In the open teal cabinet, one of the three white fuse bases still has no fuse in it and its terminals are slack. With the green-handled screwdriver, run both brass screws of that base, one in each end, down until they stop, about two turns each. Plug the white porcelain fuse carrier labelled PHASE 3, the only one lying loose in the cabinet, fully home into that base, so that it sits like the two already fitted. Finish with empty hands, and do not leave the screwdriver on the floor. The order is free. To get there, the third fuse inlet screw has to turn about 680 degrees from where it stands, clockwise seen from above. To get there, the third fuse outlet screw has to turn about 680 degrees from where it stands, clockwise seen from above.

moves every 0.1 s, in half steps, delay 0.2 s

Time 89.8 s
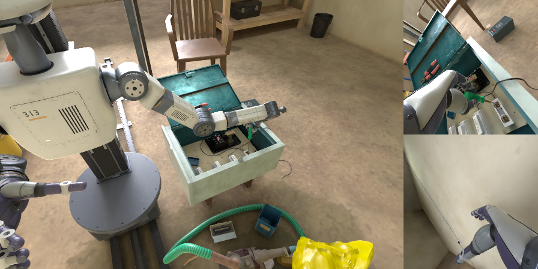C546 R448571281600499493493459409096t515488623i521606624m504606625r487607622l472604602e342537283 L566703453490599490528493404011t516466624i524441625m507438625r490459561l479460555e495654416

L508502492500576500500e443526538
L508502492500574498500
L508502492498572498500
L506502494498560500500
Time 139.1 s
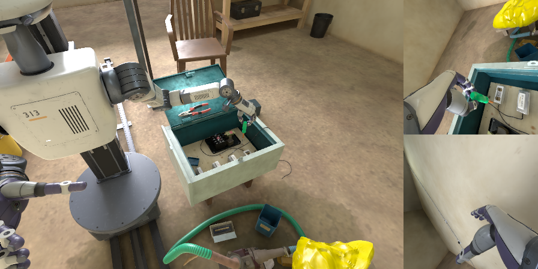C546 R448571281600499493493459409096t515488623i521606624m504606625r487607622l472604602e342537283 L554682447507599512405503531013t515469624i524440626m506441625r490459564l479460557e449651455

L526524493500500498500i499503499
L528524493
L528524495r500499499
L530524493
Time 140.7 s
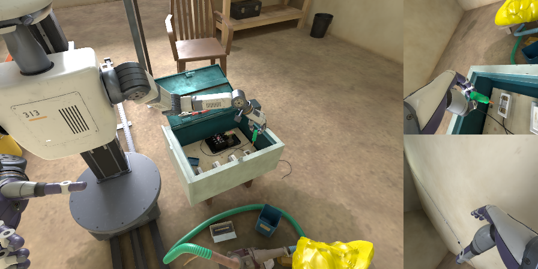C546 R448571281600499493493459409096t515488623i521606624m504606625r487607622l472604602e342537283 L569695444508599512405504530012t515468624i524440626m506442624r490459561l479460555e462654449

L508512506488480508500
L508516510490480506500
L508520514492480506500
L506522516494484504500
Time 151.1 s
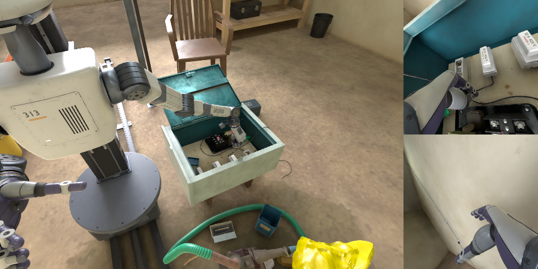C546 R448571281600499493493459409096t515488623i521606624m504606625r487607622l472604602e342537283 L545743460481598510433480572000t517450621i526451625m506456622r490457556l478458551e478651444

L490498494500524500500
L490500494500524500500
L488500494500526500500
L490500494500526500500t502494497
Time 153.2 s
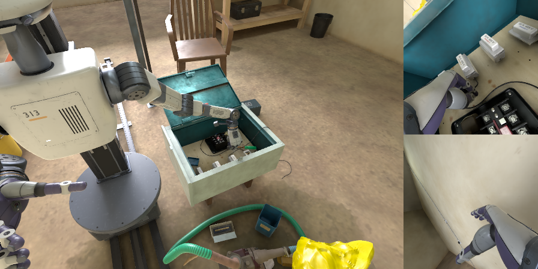C546 R448571281600499493493459409096t515488623i521606624m504606625r487607622l472604602e342537283 L538744457485598516460479589000t517450621i525449626m505456622r490457556l478458551e475652445

L492512498m500501500
L492512498t500495498i497509497m500502500r500499499
Lt500498499i499503499m500501500
L498504500t500501500i500499500m500498500r500499500
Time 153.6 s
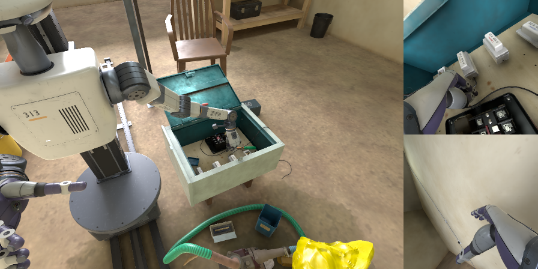C546 R448571281600499493493459409096t515488623i521606624m504606625r487607622l472604602e342537283 L537747457483598514452479585000t516449622i525448626m505456622r490458557l479459552e473653444

Lt500503500i500495501m500496500r500501500
Lt500505500i501495500m500493500
Lt499515502i499490499m500487503r500501502l500502502
Lt499516503i500491499m501486504r500503504l500502505
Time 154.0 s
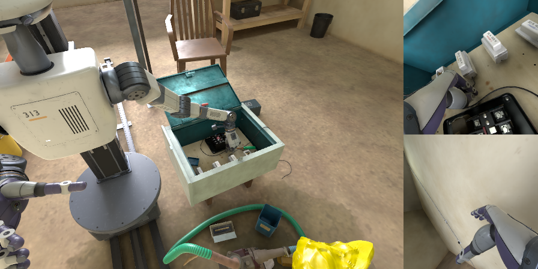C546 R448571281600499493493459409096t515488623i521606624m504606625r487607622l472604602e342537283 L536747456483598515452479585000t516450621i526447627m505456621r490458557l479459552e473653444

Li499494499r500501506
Li499499499m501495502
Lm500498501r500500504l501500502
Lt500506501i499496500m500493501r500500502
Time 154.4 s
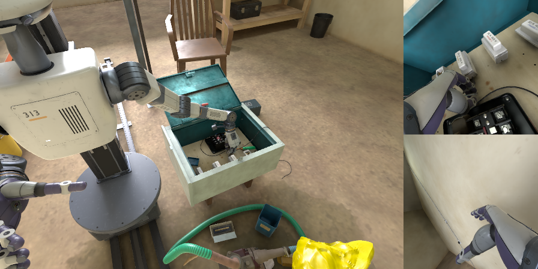C546 R448571281600499493493459409096t515488623i521606624m504606625r487607622l472604602e342537283 L536747456483598515452479585009t516464623i525439626m506442624r490460561l478461556e473653444

Lr500500502l500500502
Li500496500r500500502
hold
Lt500501500
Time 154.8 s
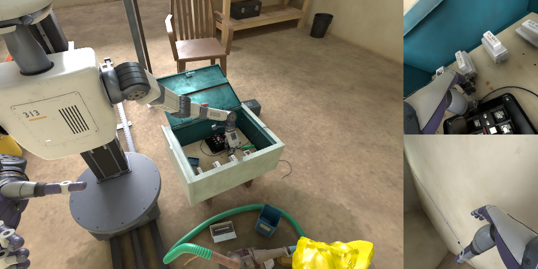C546 R448571281600499493493459409096t515488623i521606624m504606625r487607622l472604602e342537283 L536747456483598515452479585020t515470625i524435626m506435625r490459565l479461558e473653444

hold
L500498500
L502484500
L502468502
L504460502
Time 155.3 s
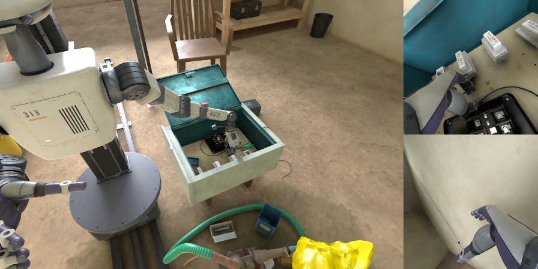C546 R448571281600499493493459409096t515488623i521606624m504606625r487607622l472604602e342537283 L536747456483598515452479585022t515471625i524435625m506434625r490460566l478461559e473653444

L508458504500500496500t500504500i500496500m500496500
L524452511498504488500
L538444517499508480500
L549438519499512474500
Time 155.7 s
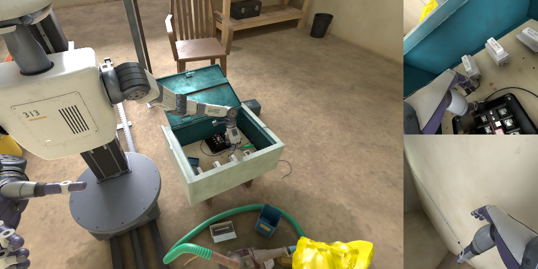C546 R448571281600499493493459409096t515488623i521606624m504606625r487607622l472604602e342537283 L538739457486598515452480585026t515473625i524433625m506432625r490460566l478461559e468653448

L553438522501514472500
L555436524501514472500
L551442522501512474500
L534464515499508482500
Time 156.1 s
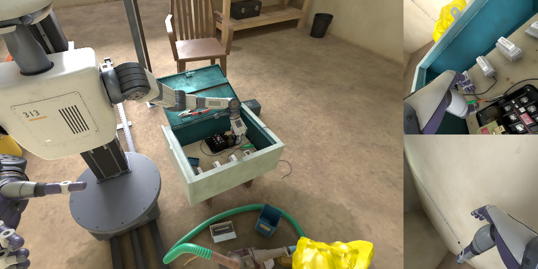C546 R448571281600499493493459409096t515488623i521606624m504606625r487607622l472604602e342537283 L549726462505599515457488589030t515475625i524431625m506430626r490460566l478461559e467650451

L512486506
hold
L500500500
L500502500
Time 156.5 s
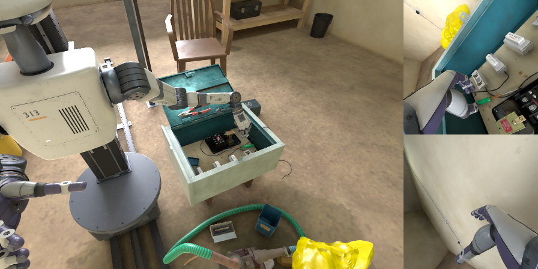C546 R448571281600499493493459409096t515488623i521606624m504606625r487607622l472604602e342537283 L555719464516598514460493591030t515475625i524431625m506430626r490460566l478461559e469648453

R500510500e500510500 L500510500e500514494
R500524500e500524500 L500526500e500530494
R500542500e500540498 L500542500e500542496
R500552500e504548496 L500552500e502544498
R500554500e504550496 L500552500e502546498
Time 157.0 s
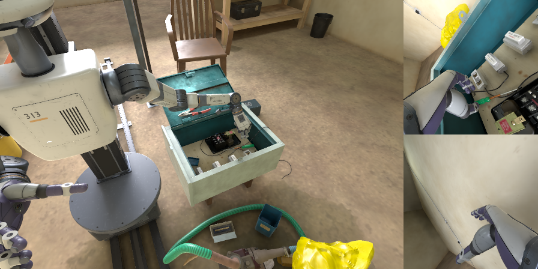C546 R448574281600499493493459409096t515488623i521606624m504606625r487607622l472604602e342539283 L555722464516598514460493591030t515475625i524431625m506430626r490460566l478461559e469651452

R500550500e502548498 L500550500e502546498
R500546500e500546500 L500546500e500544500
R500544500e500544500 L500542500e498544500
R500532500e494536504 L502532500e494542504
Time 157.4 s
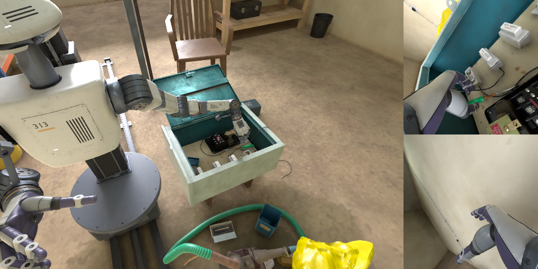C546 R448586281600499493493459409096t515488623i521606624m504606625r487607622l472604602e343552283 L555734464516598514460493591030t515475625i524431625m506430626r490460566l478461559e470662452

R500516500e494522506 Le494528504
L500504500
hold
R500500500
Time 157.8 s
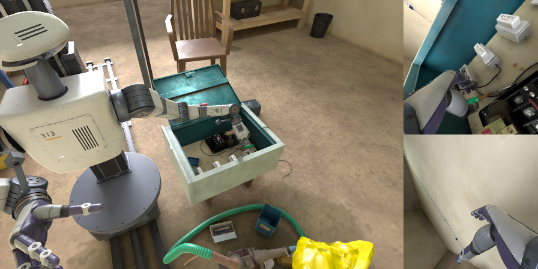C546 R448591281600499494494459409096t515488623i521606624m504606625r487607622l472604602e342557284 L555739464516598514460493591030t515475625i524431625m506430625r490460566l478461559e469668452

hold
L500498500m500501500
L500484500
L498466500
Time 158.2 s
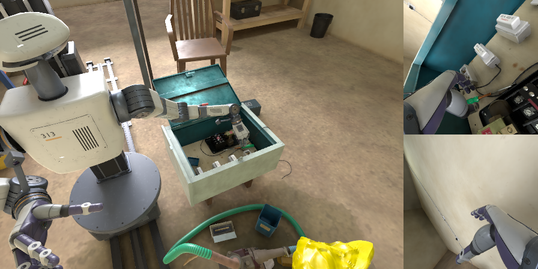C546 R448591281600499493493459409096t515488623i521606624m504606625r487607622l472604602e342557284 L555739464516598514460493591030t515475625i524431625m506430625r490460566l478461559e469668452

L498452500
L500450500
L502466500
hold
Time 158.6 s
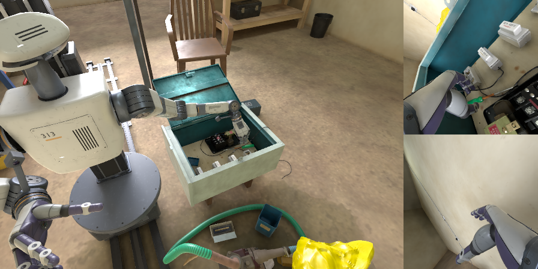C546 R448591281600499493493459409096t515488623i521606624m504606625r487607622l472604602e342557284 L555732464516598514460493591029t515475625i524431625m506431625r490460566l478461559e467667454

hold
L500500500
L500500500
R500510500e500510500 L500510500e498508500
R500526500e500524500 L500526500e500524500
R500542500e500540498 L500540500e500540500
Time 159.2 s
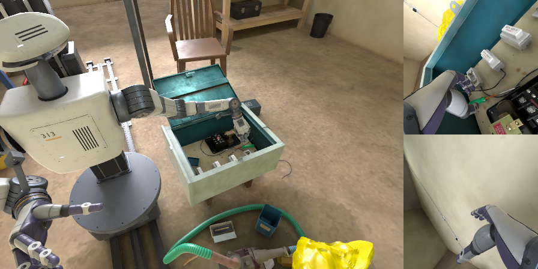C546 R448591281600499493493459409096t515488623i521606624m504606625r487607622l472604602e342557283 L555729464516598514460493591029t515475625i524431625m506431625r490460566l478461559e466667456

R500548500e502546498 L500548500e500546498
R500546500e500546498 L500546500e500544500
R500536500e498540502 L500538500e498540502
R500520500e496524502 L500520500e498526502
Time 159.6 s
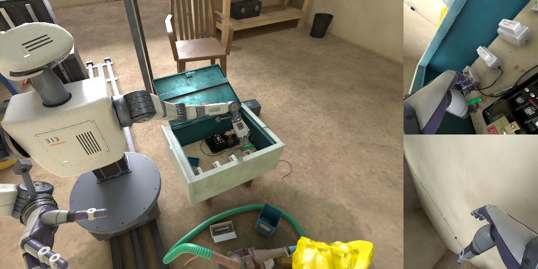C546 R448599281600499493493459409096t515488623i521606624m504606625r487607622l472604602e342564283 L555736464516598514460493591029t515475625i524431625m506431625r490460566l478461559e466673455

hold
hold
hold
L500502500
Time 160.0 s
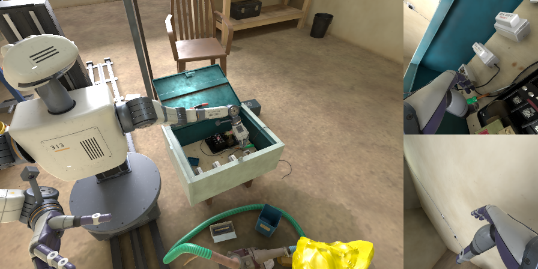C546 R448603281600499493493459409096t515488623i521606624m504606625r487607622l472604602e342569283 L555741464516598514460493591029t515475625i524431625m506431625r490460566l478461559e465678456

hold
L510504506500502498500
L526508515498506498500
L535510519496510498500
L535508521494510498500
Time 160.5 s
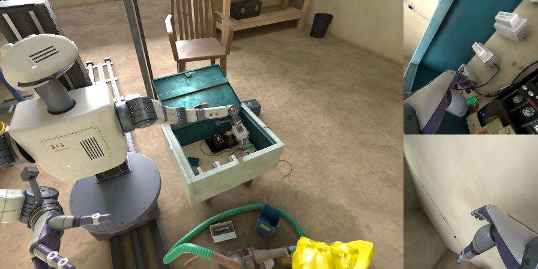C546 R448603281600499493493459409096t515488623i521606624m504606625r487607622l472604602e342569283 L556742465517598514461494592029t515475625i524431625m506431625r490460566l478461559e469677455

L532508515496508498500
L528508507498506498500
L524510497
L520510493
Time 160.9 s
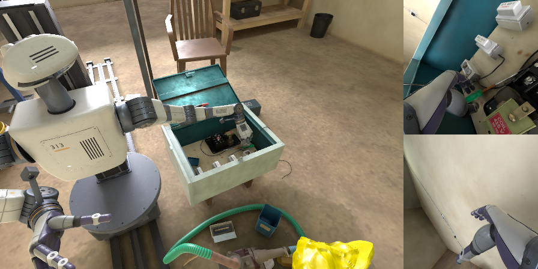C546 R448603281600499493494459409096t515488623i521606624m504606625r487607622l472604602e342569283 L563743468519598509467497594029t515475625i524431625m506431625r490460566l478461559e482672453

L514512492
L508516494
L506518496
L502520498
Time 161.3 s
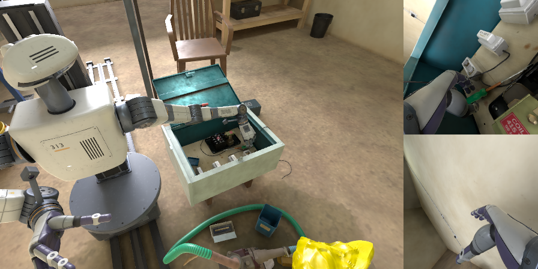C546 R448603281600499493493459409096t515488623i521606624m504606625r487607622l472604602e342569283 L567746467519598509468498595029t515475625i524431625m506431625r490460566l478461559e488671450

L502520498m500499500
L502520500
L502514500
hold
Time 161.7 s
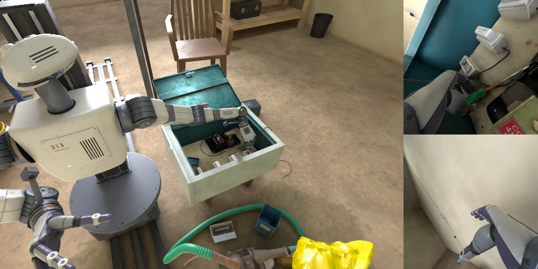C546 R448603281600499493493459409096t515488623i521606624m504606625r487607622l472604602e342569283 L568750467519598509468498595029t515475625i524431625m506431625r490460566l478461559e492670447

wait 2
Lm500501500
Lm500501499
L498510502500498502500
L498512500500498506500
L498512500
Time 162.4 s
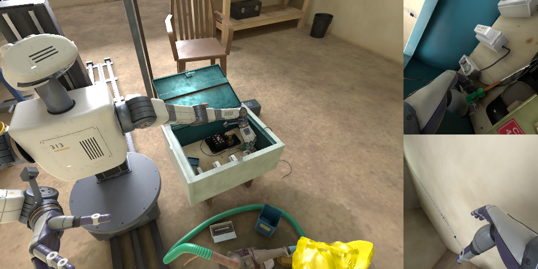C546 R448604281600499493493459409096t515488623i521606624m504606625r487607622l472604602e342569283 L568750466520598508468498595029t515475625i524432625m506431625r490460566l478461559e493669447

Li500498501
L496512502502500502500
Lm500500501
Li500497501
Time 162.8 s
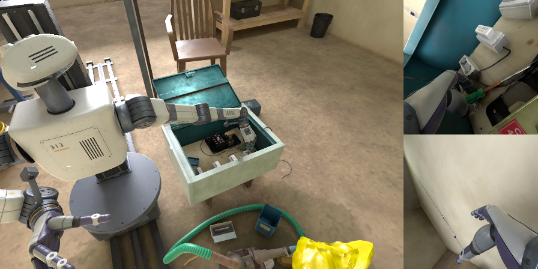C546 R447603281600498493493459409096t515488623i521606624m504606625r487607622l472604602e342569283 L568750466518598507467499595028t515475625i523433625m506431625r490460566l478461559e497666445

Lt500497500i500499501m500501501
Lt500494500i501503501m500505500
Lm500506500
Lt500495500i500505500m500506500
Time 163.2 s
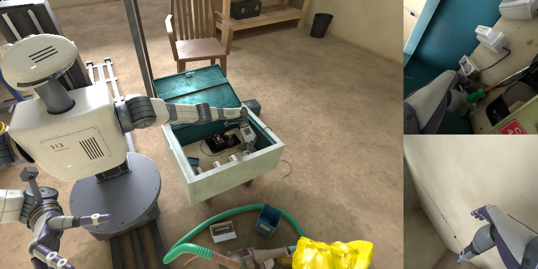C546 R447603281600498493493459409096t515488623i521606624m504606625r487607622l472604602e342569283 L568750466517598507468499595027t515474625i523433625m506432626r490460566l478461559e497666445

Lt500495500i500506500m500506500
Lt500500499i500507500m500501500
Lt500500499i500507499m500500499
Li500508499
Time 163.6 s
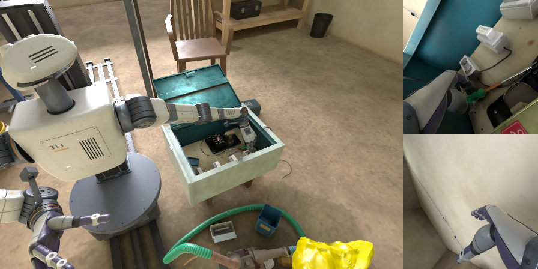C546 R447603281600498493493459409096t515488623i521606624m504606625r487607622l472604602e342569283 L568750466518598507468499595018t515470625i524437626m507437626r490460566l478461559e498666445

Li500508499
Lt500497499i499503499m500503499r500500499
Lt501491498i499504498m499505499r500500497l501499498
Lt501490498i499505498m499505499
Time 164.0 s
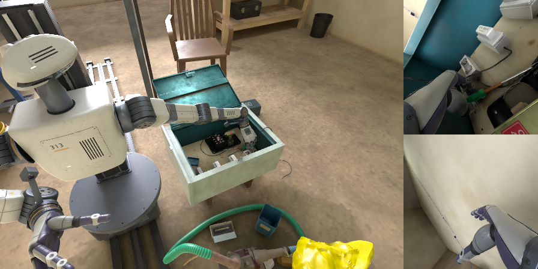C546 R447603281600498493493459409096t515488623i521606624m504606625r487607622l472604602e342569283 L568750466518598507468499595018t515472624i524441626m507437625r490460566l478461559e498666445

Lr500500497l501499497
Lr500500497
Lr500500497l500500498
Lm500504498r500500497l500500498
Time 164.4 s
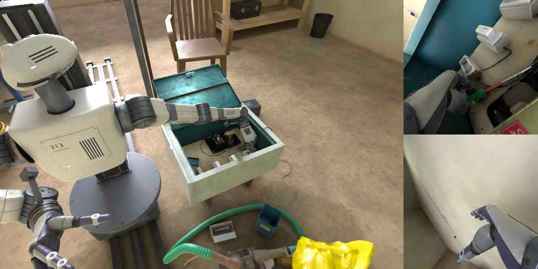C546 R447603281600498493493459409096t515488623i521606624m504606625r487607622l472604602e342569283 L568750466518598507468499595015t515470624i524440626m506439625r490460563l479460556e498666445

hold
Lt501491498r500500497l500499498
L494510504
L494504504
L492498504506496500500i499506498m500504499r500499498l500499498
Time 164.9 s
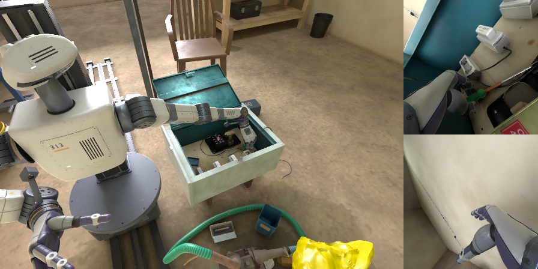C546 R447603281600499493493459409096t515488623i521606624m504606625r487607622l472604602e342569283 L568750466517598507468499595015t515470624i524440626m506439625r490460558l479459553e497666445

L488488500508490498500
L480476495508492498500
L476470495504496498500t501493498m500503499r499498499
L482478497i499504499r499498500l500500501
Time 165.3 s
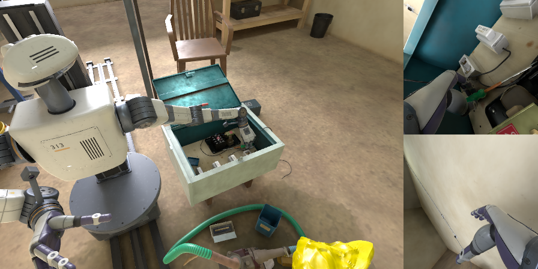C546 R448603281600499494494459409096t515488623i521606624m504606625r487607622l472604602e342569283 L566747466517598513463494593015t515470624i524441626m506440625r491459557l478458551e483674451

L492490500r499499501
Lr500500502l501501501
Ll501501501
hold
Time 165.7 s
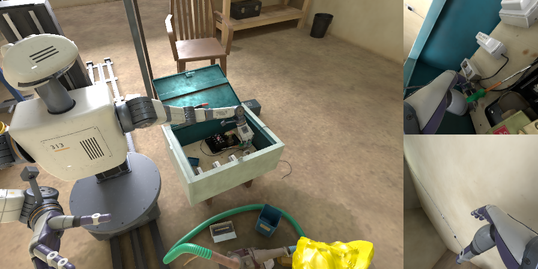C546 R448603281600499493493459409096t515488623i521606624m504606625r487607622l472604602e342569283 L563744466518597513463494593015t515470624i524441626m507440625r490457557l478458552e478675453

hold
hold
hold
L486484498
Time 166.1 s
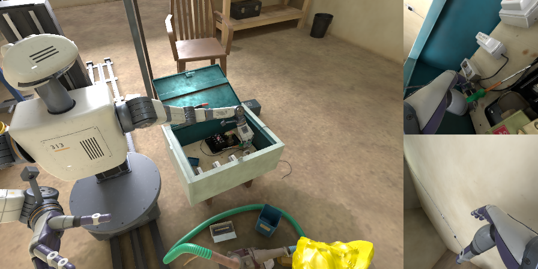C546 R448603281600499493493459409096t515488623i521606624m504606625r487607622l472604602e342569283 L563745466518598513463494593015t515470624i524441626m507440625r490458558l479459553e478675453

L472468495
L462458493
L464456493500496502500
L466450489500488506500
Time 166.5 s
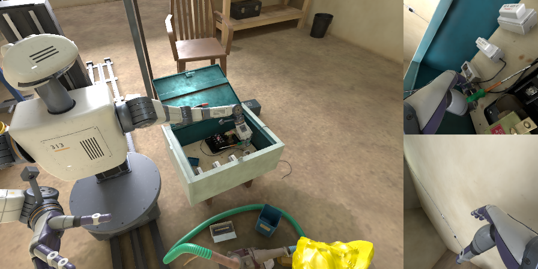C546 R448603281600499493493459409096t515488623i521606624m504606625r487607622l472604602e342569283 L559739465518597513463494593015t515470624i524441626m507440625r490458558l479459553e470676456

L468444483500480510500
L469440481502472512500
L469436479502468512500i499505498
L469434479502468512500t501492498i499506498m500504499
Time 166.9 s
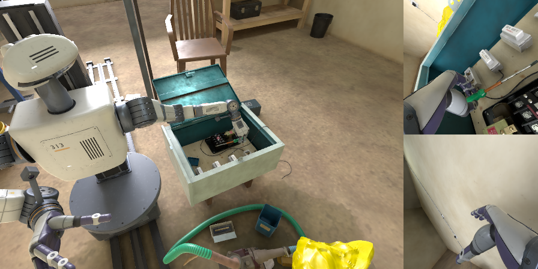C546 R448603281600499493493459409096t515488623i521606624m504606625r487607622l472604602e342569283 L552728462510598516451491587015t515470624i524441626m507440625r490458558l479459553e459676460

L471440481500470512500t501491498r500500499l500500499
L480462487500480508500r500499498l500499499
hold
Lt501492498i499505499m499503499
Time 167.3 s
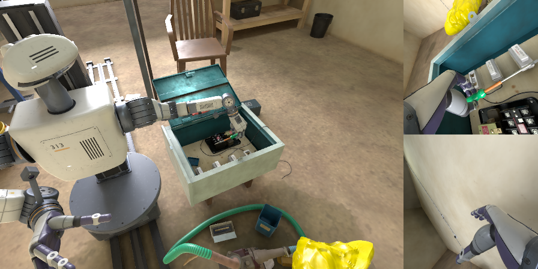C546 R448603281600499493493459409096t515488623i521606624m504606625r487607622l472604602e342569283 L545716458500598518436486575014t515470624i524441626m507440625r490458557l478459552e453674463

Lt501493499i499504499m499502499
Lr500501501l500501501
R500494500 L500494500e502488504
R500486500e500484500 L500484500e500478504
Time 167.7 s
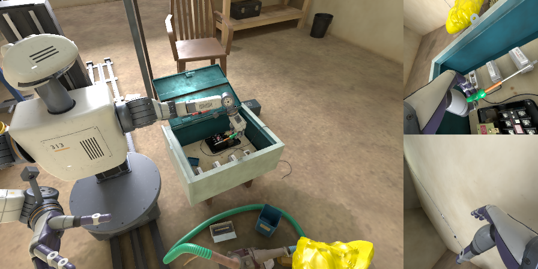C546 R448603281600499493494459409096t515488623i521606624m504606625r487607622l472604602e342569283 L545716458499598518436486575014t515470625i524441626m506440625r490457557l478458552e453674463

R500474500e500474500 L500472500e502470502
R500464500e500464500 L500464500e502464500
R500454500e498456502 L500454500e502456500
R500446500e494450504 L500446500e502452502
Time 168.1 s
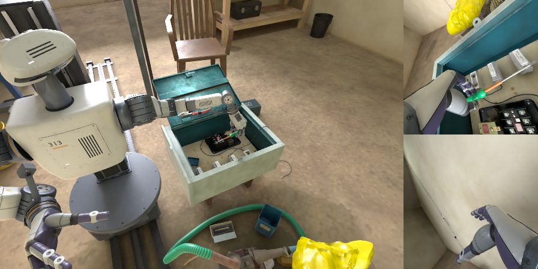C546 R448598281600499493494459409096t515488623i521606624m504606625r487607622l472604602e342564284 L545711458499598518436486575014t515470625i524441626m506440625r490458558l478459553e452668463

R500448500e496452504 L500446500e502452502
R500454500e498456502 L500454500e502456500
R500458500e500458500 L500458500e502458500
R500458500e500456500 L500458500e502456500
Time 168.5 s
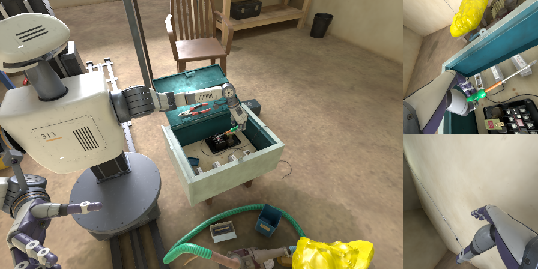C546 R448588281600499493493459409096t515488623i521606624m504606625r487607622l472604602e341554284 L545700458499598518436486575014t515470625i524441626m506440625r490458558l478459553e453658464

R500456500e500456500 L500456500e502456500
R500460500e502458500 L500458500t500493498r500500501e500458500
R500458500e500458500 L500458500e500458500
R500458500e500458500 L500458500e500458500
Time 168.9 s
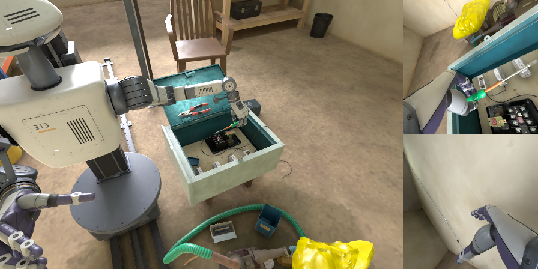C546 R448580281600499494494459409096t515488623i521606624m504606625r487607622l472604602e341547284 L545692458499598518436486575014t515470625i524441626m506440625r490458558l478459553e453652464

R500456500e500458500 L500458500e502456500
R500458500e500458500 L500456500e502456500
R500460500e502458498 L500458500e500458500
R500458500e500458500 L500458500e500458500
